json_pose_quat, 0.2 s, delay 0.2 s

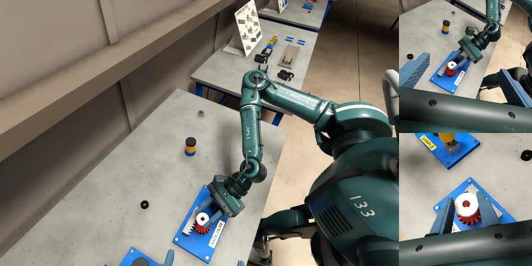R 415 61 101, 52 54 -66, 71 -70 -1, 36. L 397 225 326, 3 -90 -44, -99 -8 9, 110. Base. Camera 419 304 736, 10 -67 -74, -97 -23 7
{"right": {"position": [0.415, 0.061, 0.101], "rotation": [0.166, -0.840, -0.348, -0.381], "gripper": 0.036}, "left": {"position": [0.397, 0.225, 0.326], "rotation": [0.386, 0.641, -0.558, 0.360], "gripper": 0.110}, "base": [0.000, 0.000, 0.000]}

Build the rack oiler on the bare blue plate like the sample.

{"right": {"position": [0.414, 0.062, 0.099], "rotation": [0.166, -0.840, -0.350, -0.380], "gripper": 0.030}, "left": {"position": [0.397, 0.224, 0.326]}}
